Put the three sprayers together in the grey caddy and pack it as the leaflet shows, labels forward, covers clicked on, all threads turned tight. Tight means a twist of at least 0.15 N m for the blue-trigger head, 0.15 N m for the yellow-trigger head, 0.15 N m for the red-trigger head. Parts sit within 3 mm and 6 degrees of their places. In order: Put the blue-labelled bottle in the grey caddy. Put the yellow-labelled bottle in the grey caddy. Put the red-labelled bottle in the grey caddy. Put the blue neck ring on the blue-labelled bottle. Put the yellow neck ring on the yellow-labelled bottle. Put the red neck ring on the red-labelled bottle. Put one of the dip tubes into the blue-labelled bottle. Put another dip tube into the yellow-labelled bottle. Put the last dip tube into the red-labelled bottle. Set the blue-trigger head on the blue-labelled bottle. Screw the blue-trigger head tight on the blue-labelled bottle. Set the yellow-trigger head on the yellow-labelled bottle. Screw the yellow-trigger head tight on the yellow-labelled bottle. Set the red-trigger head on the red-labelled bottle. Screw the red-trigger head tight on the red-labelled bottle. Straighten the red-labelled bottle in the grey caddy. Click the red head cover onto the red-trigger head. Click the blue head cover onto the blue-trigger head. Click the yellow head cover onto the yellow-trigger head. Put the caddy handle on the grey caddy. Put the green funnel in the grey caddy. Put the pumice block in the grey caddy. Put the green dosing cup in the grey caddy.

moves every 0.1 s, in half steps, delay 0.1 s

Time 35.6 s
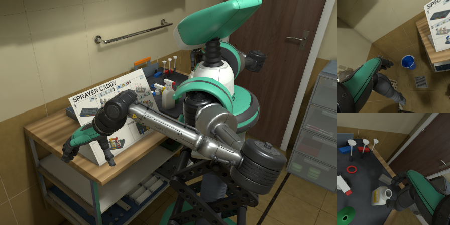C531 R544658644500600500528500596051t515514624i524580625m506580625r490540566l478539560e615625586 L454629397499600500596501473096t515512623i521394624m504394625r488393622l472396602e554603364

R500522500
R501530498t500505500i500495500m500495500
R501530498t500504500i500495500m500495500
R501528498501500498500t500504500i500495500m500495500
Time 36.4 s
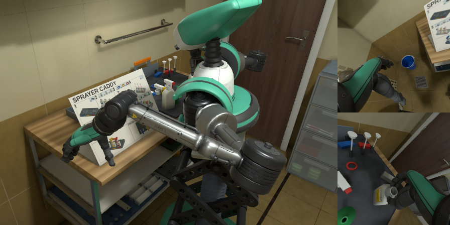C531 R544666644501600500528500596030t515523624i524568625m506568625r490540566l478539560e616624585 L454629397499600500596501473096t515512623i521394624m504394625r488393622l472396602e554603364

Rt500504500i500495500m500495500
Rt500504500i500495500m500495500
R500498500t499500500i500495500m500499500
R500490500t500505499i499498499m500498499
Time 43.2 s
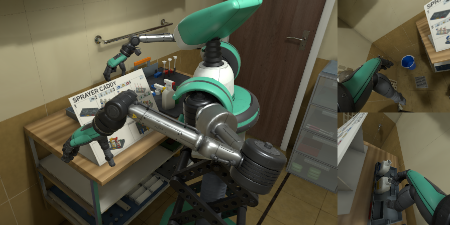C531 R440653582495600502412497452051t515514624i524579625m506580626r490541564l479540557e543606611 L454629397499600500596501473096t515512623i521394624m504394625r488393622l472396602e554603364

R586462554499476497500r500500501
R593472547498474496500r500500501
R601484535498470496500
R603504520498466496500
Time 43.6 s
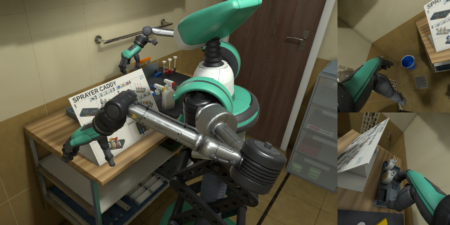C531 R459646593496600501421497438051t515514624i524580625m506580626r490540566l478539559e559608613 L454629397499600500596501473096t515512623i521394624m504394625r488393622l472396602e554603364

R602522507499464497500
R599528496499462497500
R596526489500462496500
R593522487499462494500
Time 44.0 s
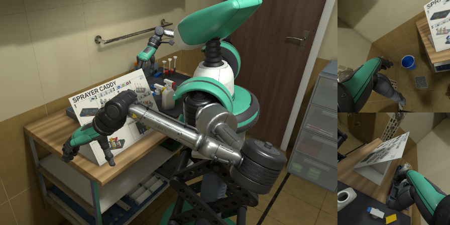C531 R480650594497600500440498420051t515514624i524580625m506580626r490540566l478539560e575611611 L454629398499600500596501473096t515512623i521394624m504394625r488393622l472396602e554603364

R590518488499462494500e552512485
R589514485499462497500e548516483 Le502496501
R585512485499464497500e547516482
R570510487499470497500
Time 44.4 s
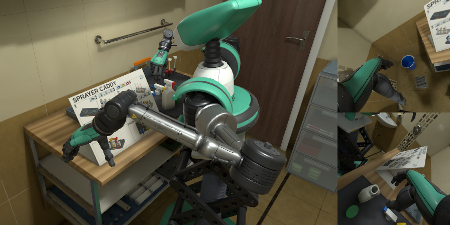C531 R498654591498600500463499407051t515514624i524580625m506580626r490540566l478539560e586614608 L454629398499600500596501473096t515512623i521394624m504394625r488393622l472396602e554603364

R553516491500478496500
R528516496499488497500
R510514499
R500508500
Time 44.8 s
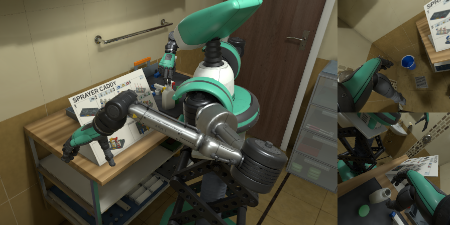C531 R508657589499600500476500403051t515514624i524580625m506580626r490540566l478539560e592615605 L454629397499600500596501473096t515512623i521394624m504394625r488393622l472396602e554602364

hold
hold
hold
R498510499t500505500i500495500m500495500
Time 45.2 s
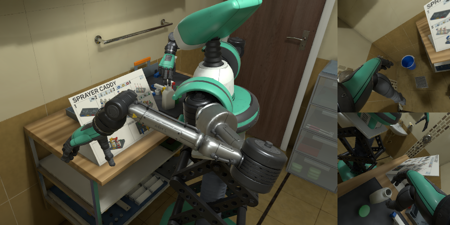C531 R508657589500600500476500403051t515514624i524580625m506580626r490540566l478539560e592615605 L454629397499600500596501473096t515512623i521394624m504394625r488393622l472396602e554602364

R498522499
R499530497t500505500i500495500m500494500
R499532497500502500500t500504500i500495500m500494500
R501530498t500504500i500495500m500494500
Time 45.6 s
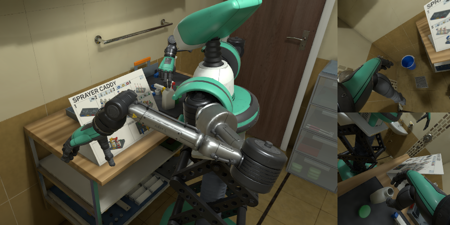C531 R507662589500600500476500403041t515518624i524574625m506574626r490540566l478539560e592615605 L454629397499600500596501473096t515512623i521394624m504394625r488393622l472396602e554602364

R500522500t500504500i500495500m500494500
R500512500t500504500i500495500m500494500
R500504500t500504500i500495500m500494500
Rt500504500i500495500m500494500
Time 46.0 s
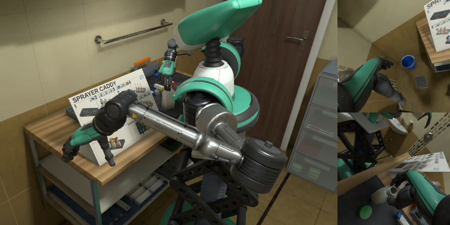C531 R507666589500600500475500403029t515523624i524568625m506566626r490540566l478539560e592614605 L454629397499600500596501473096t515512623i521394624m504394625r488393622l472396602e554602364

Rt500504500i500495500m500494500
Rt500504500i500495500m500494499
Rt500499500i500495500m500500499
Rt500503500i499499500m500498499
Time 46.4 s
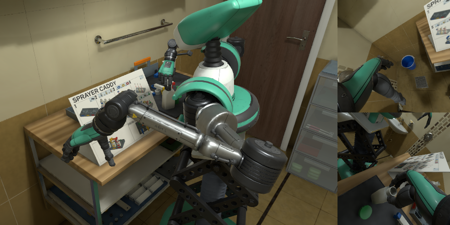C531 R507666589500600500475500403022t515525625i524563626m506561626r490540566l478539560e592614605 L454629397499600500596501473096t515512623i521394624m504394625r488393622l472396602e554602364

R500498500t501512497i499496498m500494497r500500498l501500499
R500490500t502521494i498493497m500490496r500500497l501500497
R497478501500502500500t501518495m500491497
R490464501500510500500i499492498r500500497l501500497
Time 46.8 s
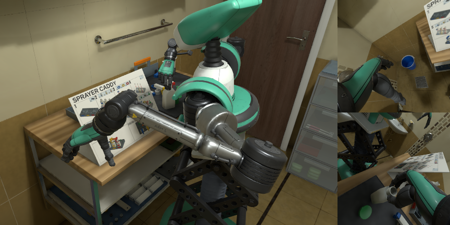C531 R507665589500600500475500403020t516527624i524562625m507561625r490540564l479539558e593614605 L454629398499600500596501473096t515512623i521394624m504394625r488393622l472396602e554602364

R483460501501522498500m499491497r500500497l501501497
R468472501501538498500
R456488503500552500500r500500497l500500498e502506501
R450496504500558500500t501518495i498492497m500490496l500500498
